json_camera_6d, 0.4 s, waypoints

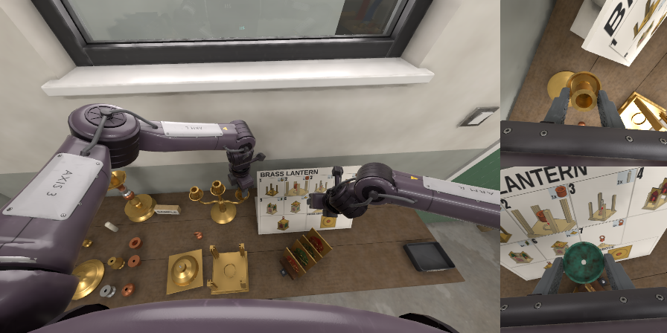R 244 128 637, 3 22 98, 100 4 -4, 57. L -33 94 718, 0 64 77, 48 67 -56, 39. Base. Camera 1606, 0 -64 -77
{"right": {"position": [0.244, 0.128, 0.637], "rotation": [0.053, -0.975, 0.216, 0.998, 0.045, -0.044], "gripper": 0.057}, "left": {"position": [-0.033, 0.094, 0.718], "rotation": [0.876, -0.367, 0.313, 0.483, 0.671, -0.563], "gripper": 0.039}, "base": [0.000, 0.000, 0.000]}

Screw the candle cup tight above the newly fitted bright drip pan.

{"right": {"position": [0.244, 0.128, 0.637], "rotation": [0.054, -0.975, 0.215, 0.998, 0.045, -0.044], "gripper": 0.044}, "left": {"position": [-0.033, 0.094, 0.717], "rotation": [0.170, -0.755, 0.633, 0.985, 0.133, -0.106], "gripper": 0.039}, "base": [0.000, 0.000, 0.000]}
